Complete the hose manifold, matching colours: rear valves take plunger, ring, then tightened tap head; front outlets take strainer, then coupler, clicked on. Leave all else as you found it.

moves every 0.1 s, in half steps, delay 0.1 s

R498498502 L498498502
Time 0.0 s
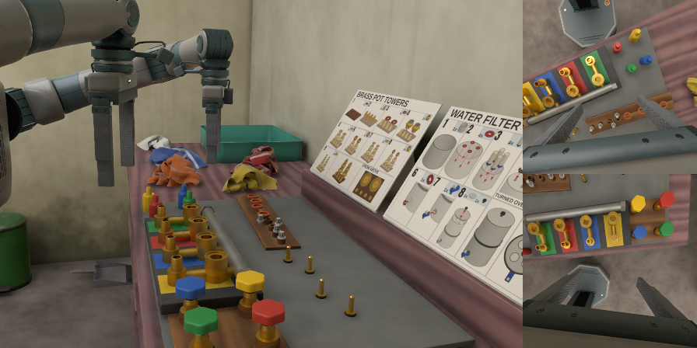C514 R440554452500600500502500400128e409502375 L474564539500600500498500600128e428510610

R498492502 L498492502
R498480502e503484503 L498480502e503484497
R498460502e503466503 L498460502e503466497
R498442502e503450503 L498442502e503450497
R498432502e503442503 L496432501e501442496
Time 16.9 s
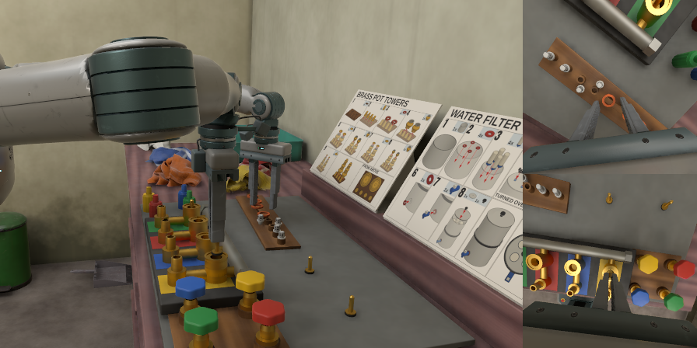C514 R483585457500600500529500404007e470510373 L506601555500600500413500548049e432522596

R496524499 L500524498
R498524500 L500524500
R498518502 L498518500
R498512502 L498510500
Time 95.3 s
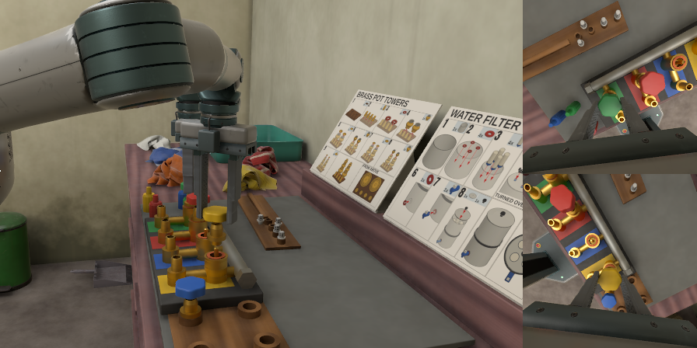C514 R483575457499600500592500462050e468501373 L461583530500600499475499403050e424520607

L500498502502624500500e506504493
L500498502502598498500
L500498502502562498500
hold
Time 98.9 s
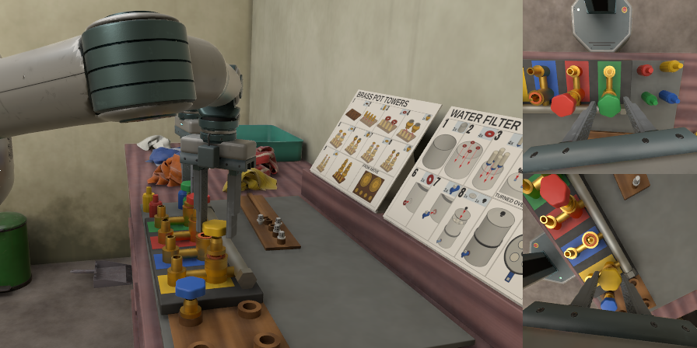C514 R483582456499600500592500461050e469504374 L461583530500600500457500590064e423509606

L498498500500500500460
L498498500500500500460
L498498502500500500460
L498498502500500500490
R498500502500504500500 L498498502500502500490
R498500502500522500500 L498498502500522500490
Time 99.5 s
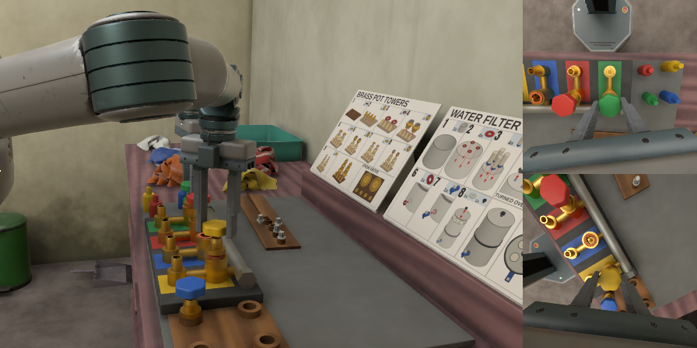C514 R483582456499600500592500461050e469504374 L461583530500600500457500590050e423509606

R498500502500548500500e500492502 L498498502500548500500
R498500502500582500500 L498498502500584500500
R498500502500612500500 L498500502500614500500e502510500
R498500502500632500500 L498500502500634500500
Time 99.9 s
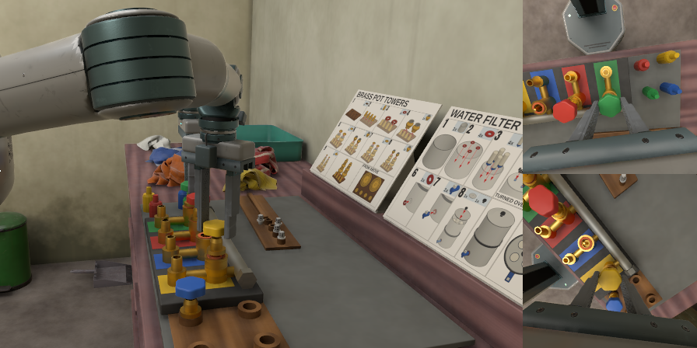C514 R483582456500600500578500437050e469503374 L461583530500600500485500599050e423510606

R500500502500642500500e499488504 L498500502500644500500
R500500502500644500500 L498498502500648500500
R500500502500646500500e498484502 L498498502500648502500
R500500500500646500500 L498498502500648502500
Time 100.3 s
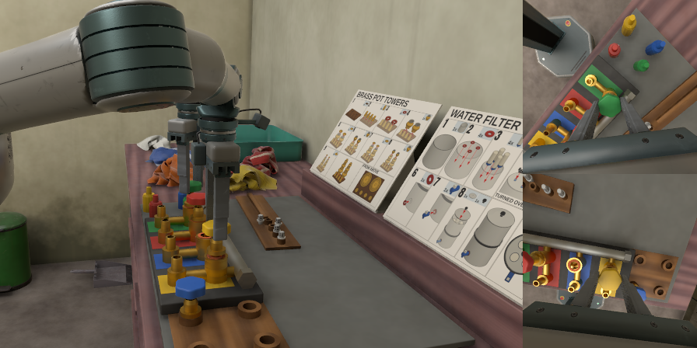C514 R483582457500600500512500401050e469501374 L461583530501600500559500581050e423513606

R500500500500646500500e498484502 L498498502500648502500
R500500500500646500500 L498498502500648502500
R500500500500646500500e499482506 L496498501500650502500e500514498
R498500500500646500500 L496498501502650502500
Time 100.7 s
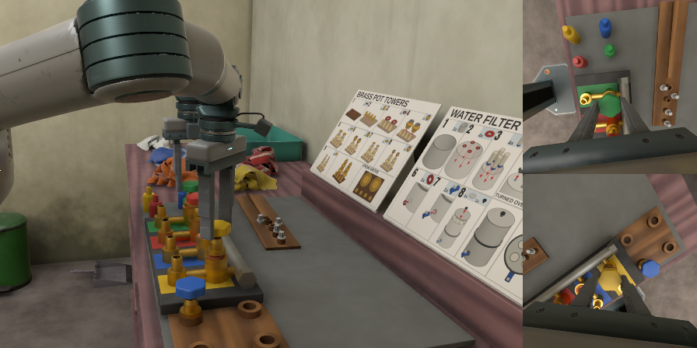C514 R483582457500600500437500422050e468498374 L461583530501600500599499513050e424515606

R498500500500646500500e498480510 L496498501502650502500
R498500500500646500500 L496498501502648502500
R498500500500646502500 L496498501502648502500
R498500500500646502500e499482512 L496498501503648503500e505510495
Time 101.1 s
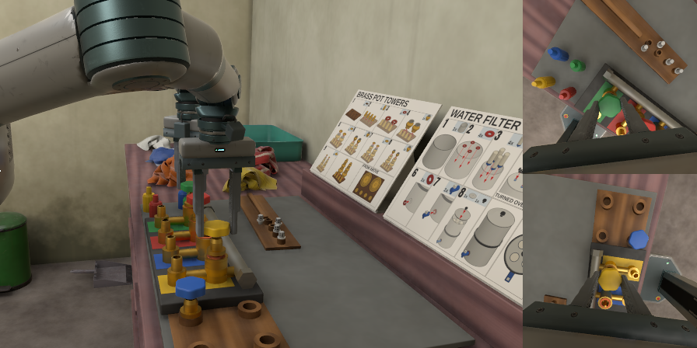C514 R483582457501600501400501491050e467495375 L461583530502600499577498436050e423518607

R498500500500646502500 L496498501503648503500
R498500500502646502500e499480514 L496498501503648503500
R498500500502646502500 L496498501503650503500
R498500500502646502500e499482512 L496498501506650501500
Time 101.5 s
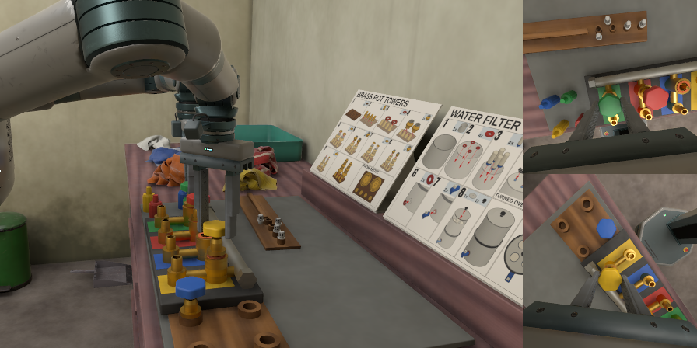C514 R483582457502600500424502565050e467491377 L461583530501600498507498400050e423520607

R496500499502646502500 L495498503504646501500
R496500499504646501500e496480509 L495498503504626499500
R496500499504646501500 L495498503504600499500
R496500499504646501500e494478509 L497498503504564499500
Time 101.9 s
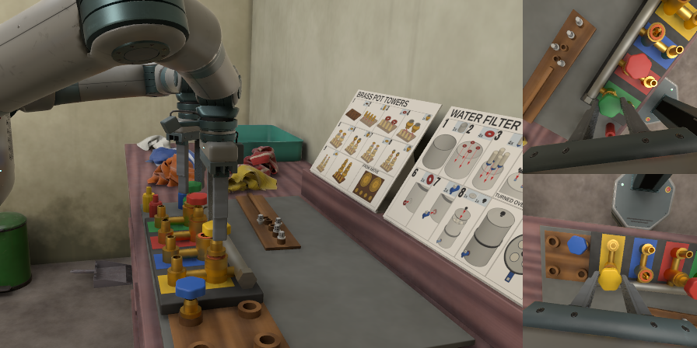C514 R483582457501600498494502600050e466487379 L461583530500600498436499423050e424522607

R496500499504646499500
R498500502502646498500 L497498503504514499500
R498500502502642498500
R498500502502624498500e500500502
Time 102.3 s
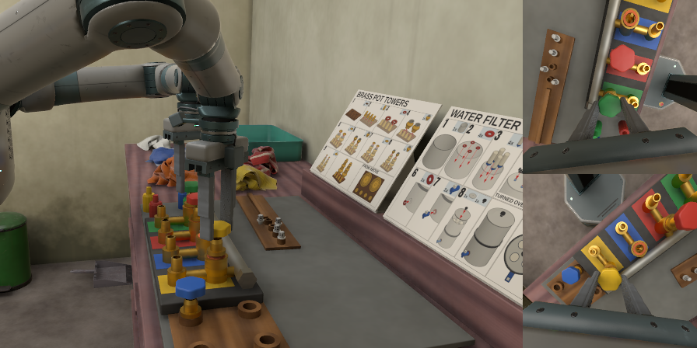C514 R483582456500600499568501574050e465484380 L461583530500600499421499438050e424522607

R498500502500598498500
R498500502500562498500e505512497
hold
hold
